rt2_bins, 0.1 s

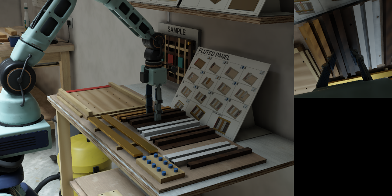R 528 -9 911, 1 0 -100, -1 -100 0, 53. Base. Camera -220 -1288 1418, 47 83 -29, 87 -49 0

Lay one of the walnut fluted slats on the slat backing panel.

0 127 133 136 128 128 128 181 128 128 128
